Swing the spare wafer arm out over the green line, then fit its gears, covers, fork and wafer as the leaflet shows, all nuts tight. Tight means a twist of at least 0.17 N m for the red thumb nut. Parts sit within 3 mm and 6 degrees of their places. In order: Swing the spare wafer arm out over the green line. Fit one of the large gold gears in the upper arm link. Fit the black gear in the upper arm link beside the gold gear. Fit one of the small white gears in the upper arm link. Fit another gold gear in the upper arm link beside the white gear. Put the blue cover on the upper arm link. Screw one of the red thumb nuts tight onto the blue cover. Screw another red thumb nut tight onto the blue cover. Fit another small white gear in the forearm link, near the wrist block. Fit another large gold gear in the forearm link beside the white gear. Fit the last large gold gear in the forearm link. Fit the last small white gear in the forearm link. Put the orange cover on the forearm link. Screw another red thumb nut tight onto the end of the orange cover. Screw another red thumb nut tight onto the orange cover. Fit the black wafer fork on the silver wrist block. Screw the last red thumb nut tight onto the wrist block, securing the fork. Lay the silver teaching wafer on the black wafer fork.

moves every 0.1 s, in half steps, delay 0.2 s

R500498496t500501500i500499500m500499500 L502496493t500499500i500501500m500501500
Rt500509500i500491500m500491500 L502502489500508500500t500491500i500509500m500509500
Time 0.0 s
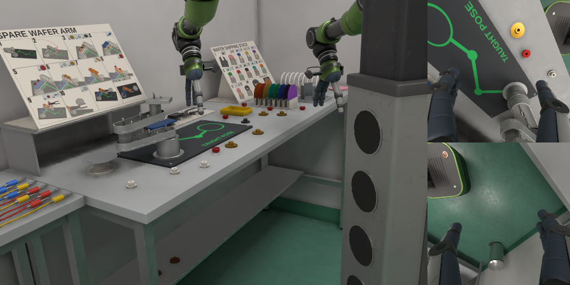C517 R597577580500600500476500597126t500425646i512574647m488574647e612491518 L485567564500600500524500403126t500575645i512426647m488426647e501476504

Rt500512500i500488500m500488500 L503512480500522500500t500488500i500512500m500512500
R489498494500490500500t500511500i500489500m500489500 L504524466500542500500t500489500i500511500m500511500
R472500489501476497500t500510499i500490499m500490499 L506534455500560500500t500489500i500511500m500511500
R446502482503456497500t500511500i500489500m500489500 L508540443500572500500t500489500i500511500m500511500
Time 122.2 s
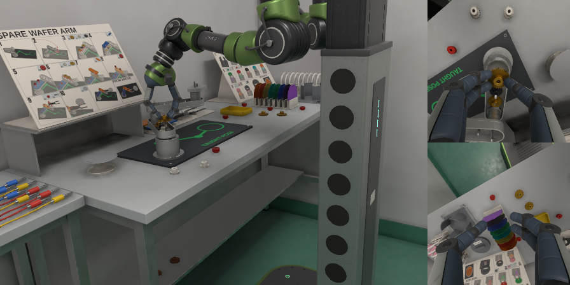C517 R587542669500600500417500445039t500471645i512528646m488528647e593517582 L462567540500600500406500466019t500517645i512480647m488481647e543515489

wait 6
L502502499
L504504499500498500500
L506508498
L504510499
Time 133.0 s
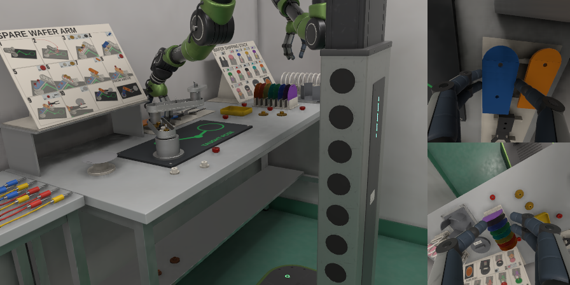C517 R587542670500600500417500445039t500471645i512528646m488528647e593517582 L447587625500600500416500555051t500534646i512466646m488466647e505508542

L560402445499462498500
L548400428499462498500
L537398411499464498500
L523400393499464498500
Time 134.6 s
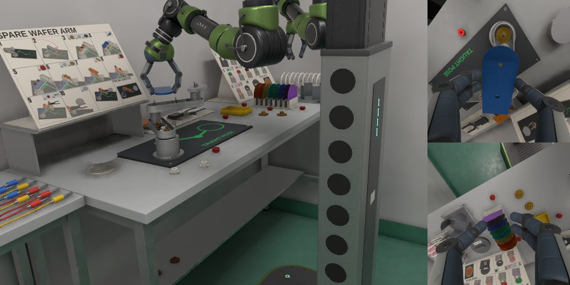C517 R587542669500600500417500445039t500471645i512528646m488528647e593517582 L461553555500600501403500478051t500534646i512466646m488466647e535517495

L497574480500486500500
L497558493
L499542498
L500526500
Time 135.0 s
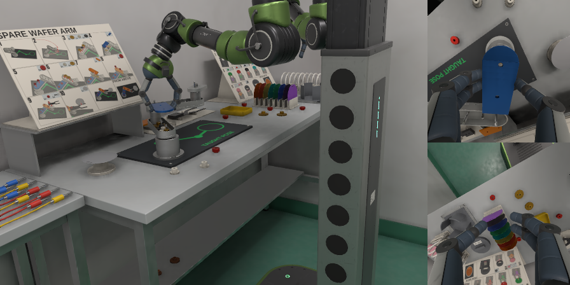C517 R587542669500600500417500445039t500471645i512528646m488528647e593517582 L460565548501600501406501467051t500534646i512466646m488466647e538517492

L502514499
L502506499
hold
hold
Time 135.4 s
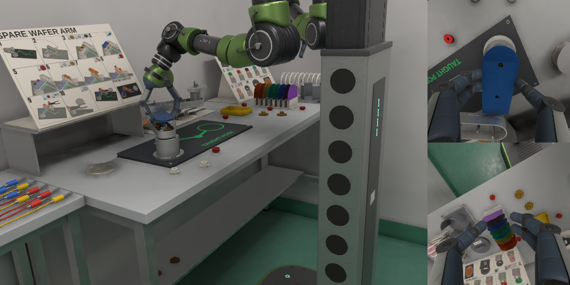C517 R587542669500600500417500445039t500471645i512528646m488528647e593517582 L460569548500600500406501466051t500534646i512466646m488466647e538517492

hold
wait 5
L501502497
L503504497498498501500
L503508497
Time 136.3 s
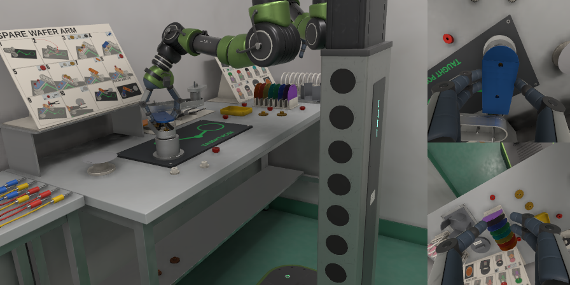C517 R587542669500600500417500445039t500471645i512528646m488528647e593517582 L460570548500600500406500466051t500534646i512466646m488466647e538517492

L503510497
L502512499
L502512499
L502512499
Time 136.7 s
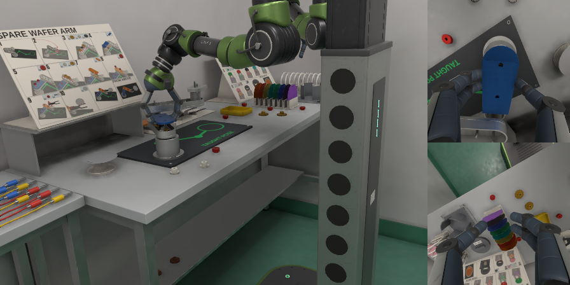C517 R587542669500600500417500445039t500471645i512528646m488528647e593517582 L460571547500600500406500465051t500534646i512466646m488466647e538517492

L501512497
L501512497
L501512497
L501512497
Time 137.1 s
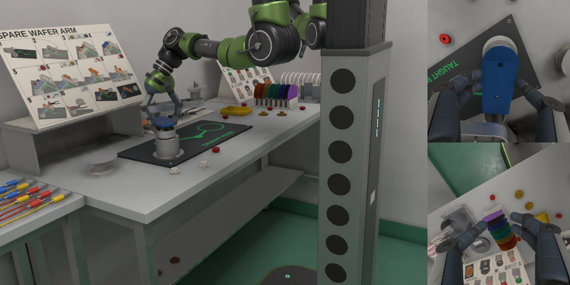C517 R587542669500600500417500445039t500471645i512528646m488528647e593517582 L460574547500600500406500465051t500534646i512466646m488466647e538517492

L502512499
L502510499
hold
hold
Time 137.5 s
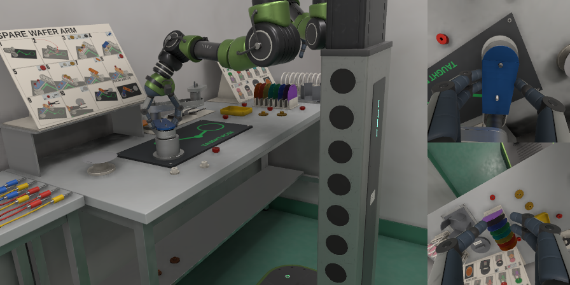C517 R587542669500600500417500445039t500471645i512528646m488528647e593517582 L460576547500600499406500465051t500534646i512466646m488466646e538517492

hold
R483508496500490500500t500504500i500495500m500495500 Lt500494499i500505500m500505500
R462520491500476500500 L501498497t500499500i500500501m500500501
R433536487500460500500t500504500 L501480497t500501500i500498500m500498500
R413546484500448500500i500499500 L500458496t500503500i500497500m500497500
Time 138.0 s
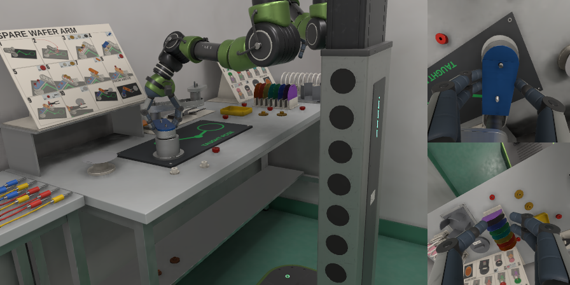C517 R584543669500600500419500441034t500474645i512524646m488525647e593517581 L460576547500600500406500465052t500535646i512465647m488466647e538517492

R399554481501440502500t500505499i500496499m500495499 L497434480500492500500t500504500i500496499m500497499
R393556479501434502500t500501500i500499500m500498500 L493422460500482500500t500504500m500497500
R390560476501432502500t500504499i500496499m500496499 L487422428500466500500t500503500m500497500
R390560476501430502500t500499501i500501501m500502500 L481426400500452500500i500499500
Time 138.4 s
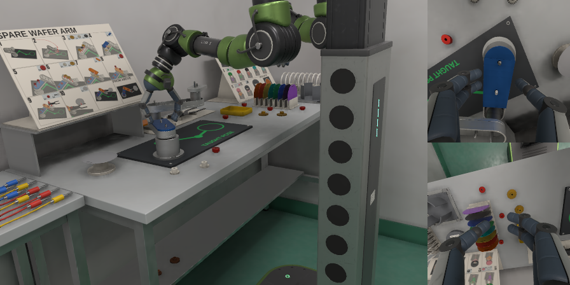C517 R570551667501600500441500420026t500478645i512521646m488521646e598516579 L460568545500600500407500462059t500539646i512462646m488462647e538517492

R389560474501430502500 L478434380500442500500
R389562474499430503500t500498501 L478440369500438500500
R391562471499430503500i500501500 L479446362498438501500
R391562471499430503500 L484450358498438501500
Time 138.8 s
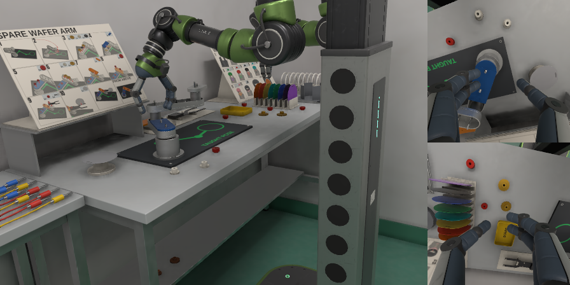C517 R552561663501600500475500403028t500477645i512522647m488522646e601516580 L456557528500600501421501438062t500540646i512461646m488461647e542516494

R391562473501430502500 L489454354497438499500
R391562473501430502500 L496456354497440499500
R391562473501430502500 L500460359497444499500
R391560473500430504500 L501464369498450501500
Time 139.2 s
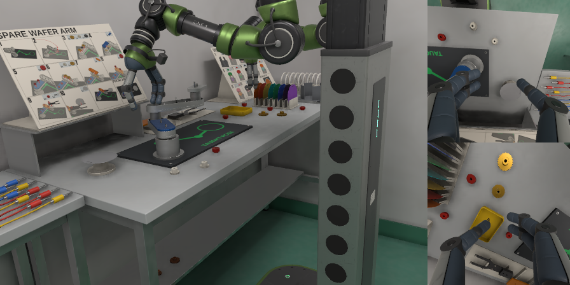C517 R535571659501600500513500401029t500477645i512522647m488523646e601517584 L454549506500600501446501416062t500540646i512461646m488461647e544516499

R400556474500434504500 L500470389498458501500
R410550477500442504500 L502478411498466501500
R426540481501452502500 L503484435498476501500
R441530486501462502500 L501488452498484501500
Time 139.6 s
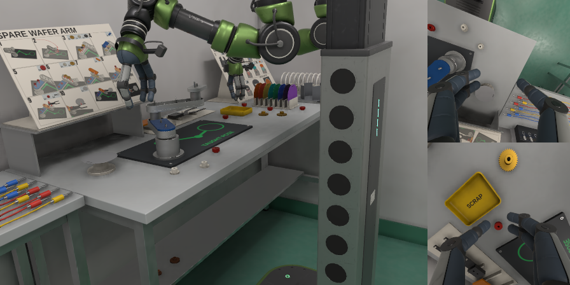C517 R519580654501600500547500412029t500477645i512522647m488523646e597518589 L454544487500600501469501405062t500540646i512461646m488461647e541517504

R460522490501472502500 L502492471498490501500
R472514494499482503500
R485508495499488503500
R493504498
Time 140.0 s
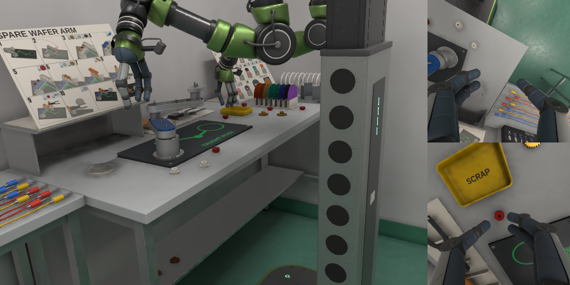C517 R510585652500600500562500422029t500477645i512522647m488523646e593518592 L454543482500600500476500403062t500540646i512461646m488461647e539517505

R497502499
hold
hold
hold
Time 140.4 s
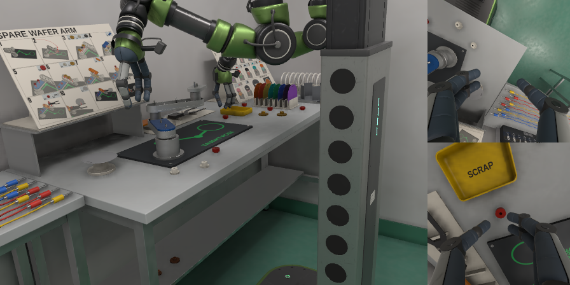C517 R509585652500600500564500423029t500477645i512522647m488523646e593518592 L454543481500600500476500403062t500540646i512461646m488461647e539517505

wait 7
R504512499
R506526500
R506540500499500498500
R506546500
R504544499
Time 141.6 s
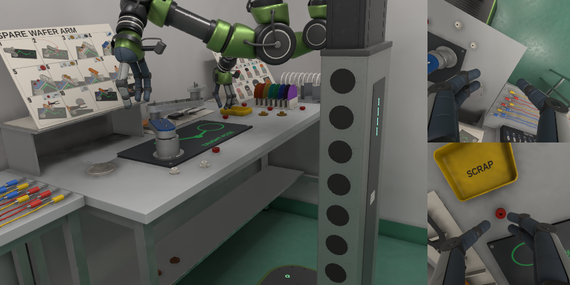C517 R510588652500600500564500423029t500477645i512522647m488523646e592518593 L454543481500600500476500403062t500540646i512461646m488461647e539517505

R504538499
R502528499
R502518499
hold
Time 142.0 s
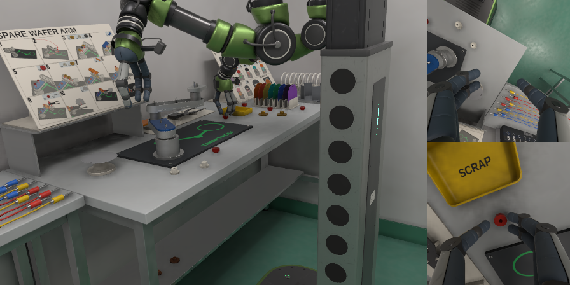C517 R510595652501600499564499423029t500477645i512522647m488523646e591518593 L454543482500600500476500403062t500540646i512461646m488461647e539517505

hold
R502500499
hold
hold
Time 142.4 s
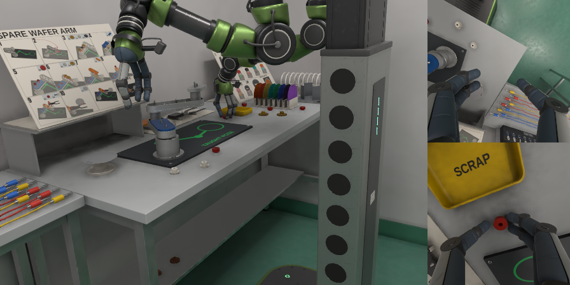C517 R510597652501600500564499423029t500477645i512522647m488523646e591518594 L454543481500600500476500403062t500540646i512461646m488461647e539517505

Rt500505500i500495500m500496500
hold
Rt500505500i500495500m500496500
Rt500505500i500495500m500496500
Rt500505500i500495500m500496500
Rt500500499i500499500m500499500
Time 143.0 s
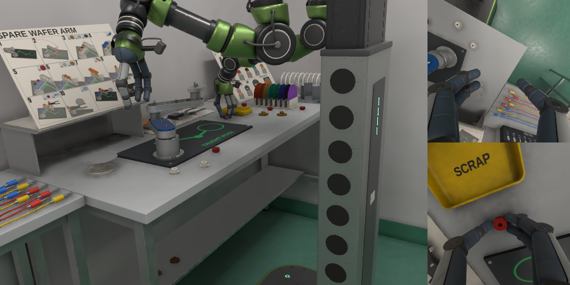C517 R510597652501600500564499423019t500482646i512518647m488519646e591518594 L454543481500600500476500403062t500540646i512461646m488461647e539517505

Rt500504498i500497498m500498499
Rt500508496i500494497m500495498
Rt500512496i500491497m500492497
hold
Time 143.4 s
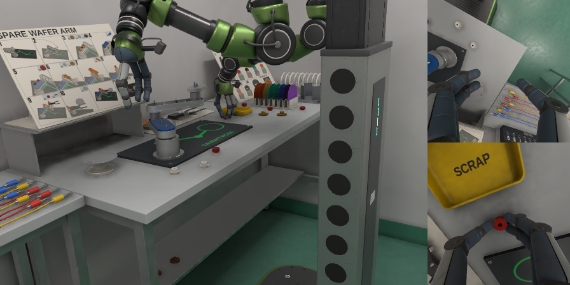C517 R510597652501600499564499423017t500483645i512517646m488518646e591518594 L454543481500600500476500403062t500540646i512461646m488461647e539517505

R502488499t500509497
R501468497
R502442482501496502500
R498416456500488500500
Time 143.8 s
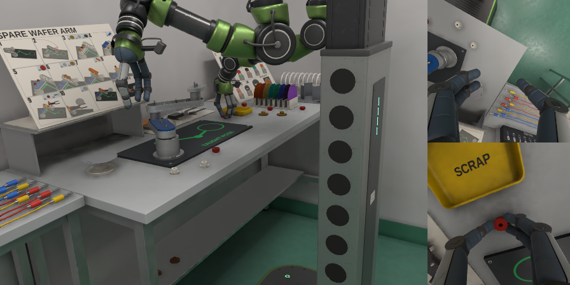C517 R510595652500600500564499423016t500484645i512516647m488518646e591518593 L454543481500600500476500403062t500540646i512461646m488461647e539517505

R497398426500480500500
R494388400500474500500
R494388383500470500500
R493388374500468500500
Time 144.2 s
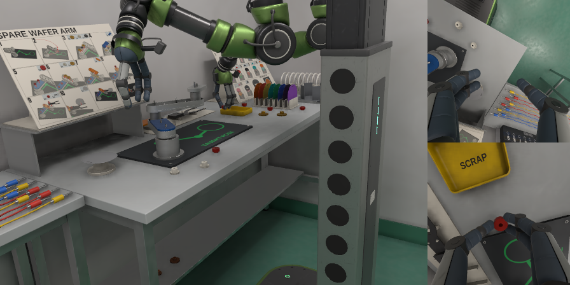C517 R509581643500600500570500429016t500484645i512516647m488518646e597518590 L454543481500600500476500403062t500540646i512461646m488461647e539517505

R491390371500466500500
R488392368498466501500
R485398365497466499500
R481404362497464499500
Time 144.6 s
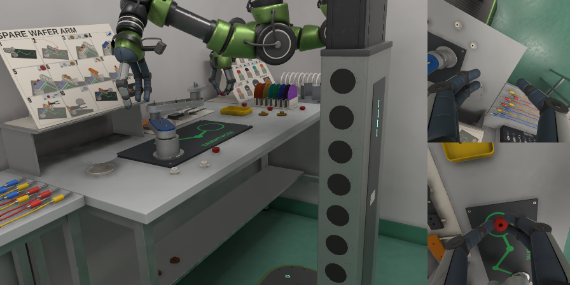C517 R508563623500600501582501443016t500484645i512516647m488518646e605517590 L454543481500600500476500403062t500540646i512461646m488461647e539517505

R475416357497462499500
R467426352497462499500
R456442350498460501500
R446458347498460501500
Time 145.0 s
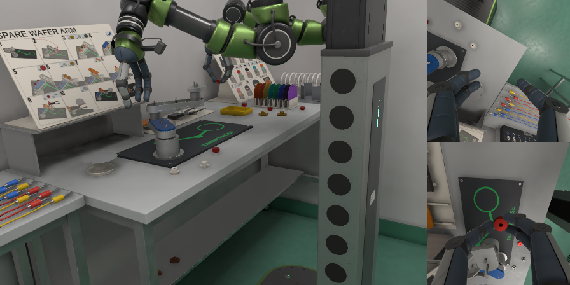C517 R504549601500600501592500460016t500484645i512516647m488518646e603517595 L454543481500600500476500403062t500540646i512461646m488461647e539517505

R434480350498458501500
R423500354497460499500
R412522360497460499500
R404538367498462501500
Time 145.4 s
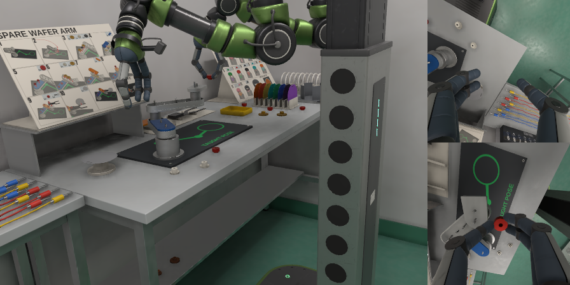C517 R494545578500600501598500481016t500484645i512516647m488518646e590518595 L454543481500600500476500403062t500540646i512461646m488461647e539517505

R400550373498462501500
R398558378498462501500
R401560386498464501500
R409562396498466501500
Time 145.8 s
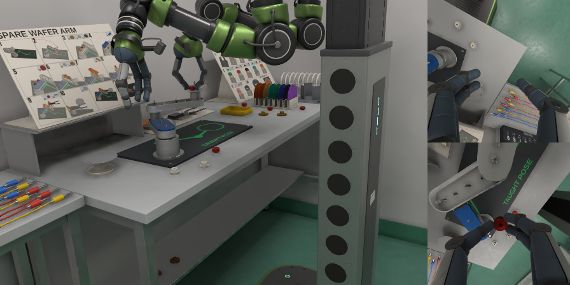C517 R479552558500600501600499502016t500484645i512516647m488518646e574517588 L454543481500600500476500403062t500540646i512461646m488461647e539517505

R424558413499472503500
R443552434499478503500
R462544457499484503500
R479536474 L505498502
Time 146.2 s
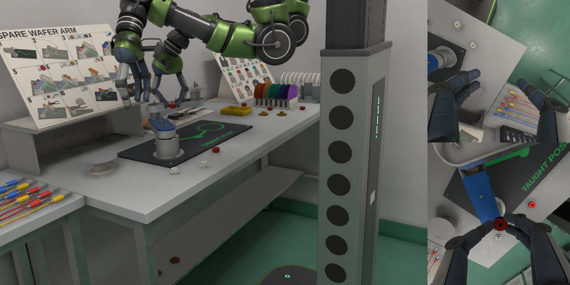C517 R466561543501600501598499518016t500484645i512516647m488518646e561513582 L454543481500600500476500403062t500540646i512461646m488461647e539517505

R489526487
R495516493
hold
hold
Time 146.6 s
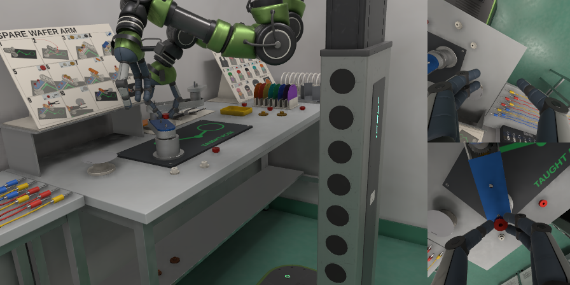C517 R463566540500600501598500522016t500484645i512516647m488518646e558512580 L454543481500600500476500403062t500540646i512461646m488461647e539517505

hold
R503500501
hold
hold
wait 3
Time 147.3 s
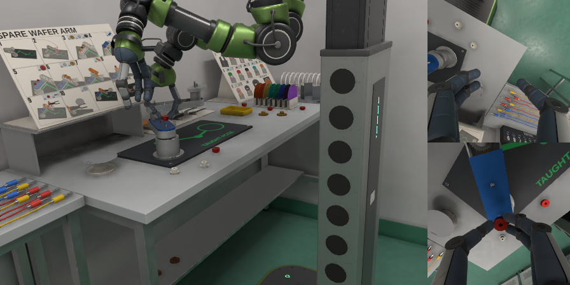C517 R463567540500600501598500522016t500484645i512516647m488518646e558512580 L454543481500600500476500403062t500540646i512461646m488461647e539517505

Rt500508498i500491497m500491497
hold
hold
R503500501
R501504502498498501500
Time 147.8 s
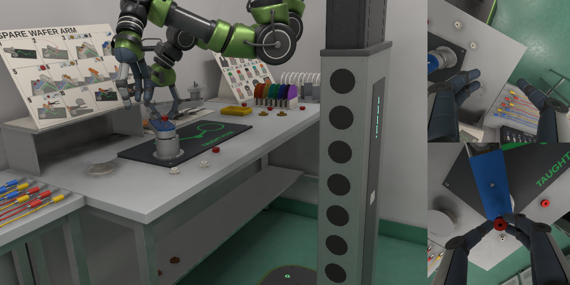C517 R462567540500600501598500522016t500483645i512516646m488517646e558512580 L454543481500600500476500403062t500540646i512461646m488461647e539517505

R501508502
R501510502
R503512501500502500500
R503512501500506500500
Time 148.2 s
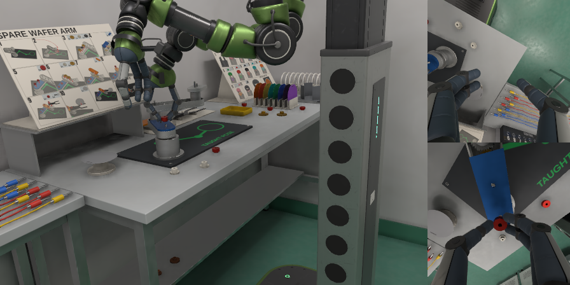C517 R462568540500600500597500523016t500483646i512516646m488517646e558512580 L454543481500600500476500403062t500540646i512461646m488461647e539517505

R503512501500512500500
R503510501500520500500
R503510501500526500500
R503510501500530500500
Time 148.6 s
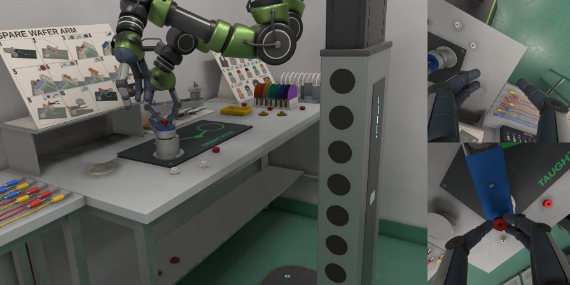C517 R462570540500600500598500518016t500483646i512516646m488517646e558512580 L454543481500600500476500403062t500540646i512461646m488461647e539517505

R503512501500526500500
hold
hold
R502498499500496500500
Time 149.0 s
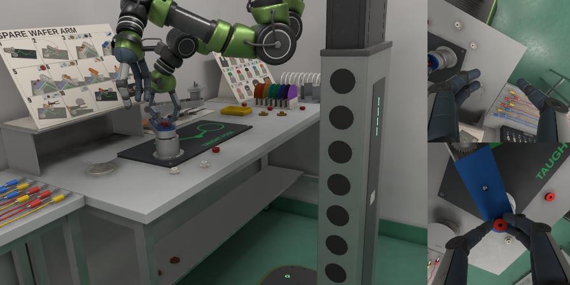C517 R462572540500600500600500504016t500484645i512516646m488517646e557511579 L454543481500600500476500403062t500540646i512461646m488461647e539517505

hold
hold
hold
hold
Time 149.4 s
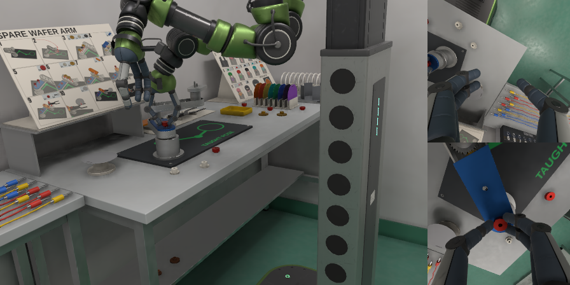C517 R462572540500600500600500505016t500484646i512516646m488517646e557511579 L454543481500600500476500403062t500540646i512461646m488461647e539517505

hold
R504500499500544500500
R504500500500588500500
R504500500500626500500
R502500499501644502500
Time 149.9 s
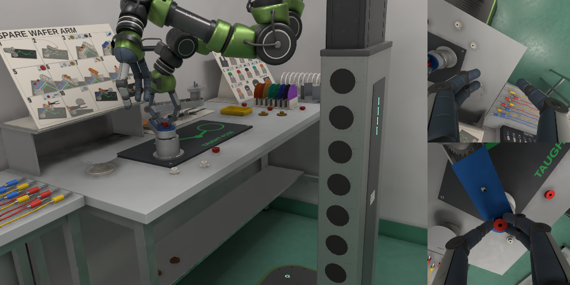C517 R462572540501600500599499488016t500483646i512515646m488517646e556510577 L454543482500600500476500403062t500540646i512461646m488461647e539517505

R502500499501652504500
R502500499501654504500t500510496i500493497m500494498
R502498499503656501500
R502498499502656499500
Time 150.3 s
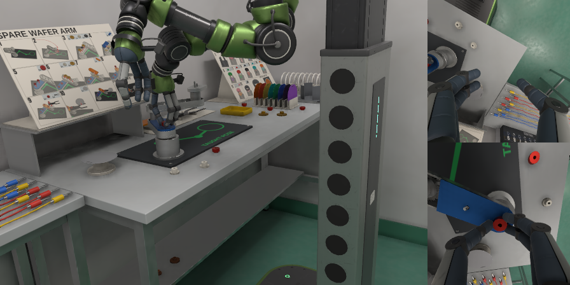C517 R463572540500600499561499421016t500483646i512515646m488516646e547505570 L454543482500600500476500403062t500540646i512461646m488461647e539517505

R502498499502656499500
R502498499502650499500
R504498500502612499500
Ri500495498
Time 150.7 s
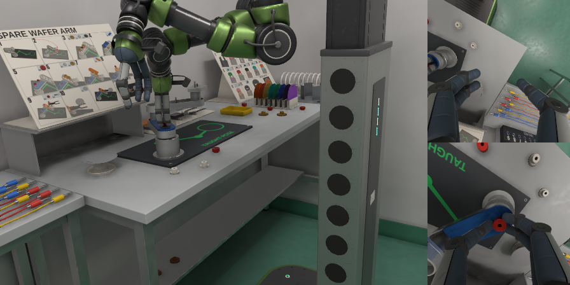C517 R463572540499600499482499402016t500483645i512514645m488516645e533493564 L454543482500600500476500403062t500540646i512461646m488461647e539517505

R505498502501530497500
hold
R503498501
hold
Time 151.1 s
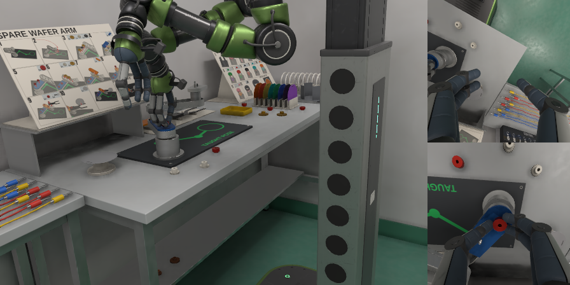C517 R463572540499600500455500411016t500483645i512515646m488517646e528488562 L454543481500600500476500403062t500540646i512461646m488461647e539517505

hold
hold
R503498501500496500500t500508497m500495498
R503500501500486500500t500503499i500498499m500498499
R502500499500450500500t500499500i500501500m500501500
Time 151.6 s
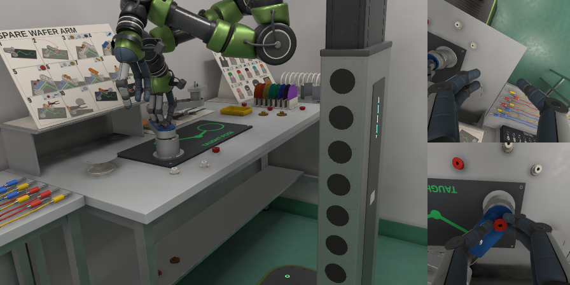C517 R463572540500600500454500411016t500483645i512515646m488517646e527487562 L454543481500600500476500403062t500540646i512461646m488461647e539517505

R500500500500412500500t500498500i500502500m500502500
R502500499500382500500
R503498501501368502500
R503498503501364502500m500499500
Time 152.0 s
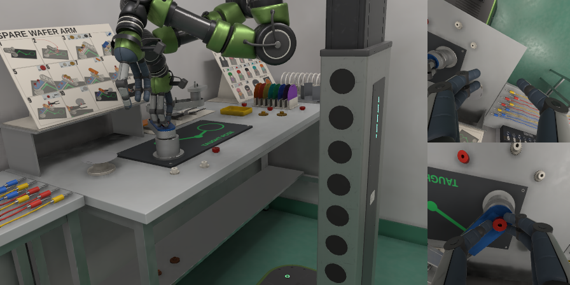C517 R462572540500600499482499402020t500481645i512517646m488518646e534493563 L454543481500600500476500403062t500540646i512461646m488461647e539517505

R503496503503362503500m500499500
R503498501503362503500
R503498501503362503500
R503498501501362502500
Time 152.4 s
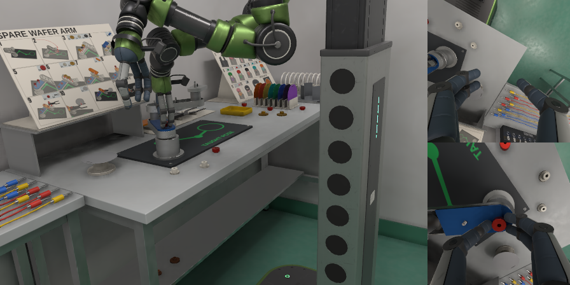C517 R462572540501600499553499415021t500480645i512518646m488518646e547504570 L454543481500600500476500403062t500540646i512461646m488461647e539517505

R501498502501362502500
R502498499499362503500
R500498500500370504500t500502499
R500496500500406504500
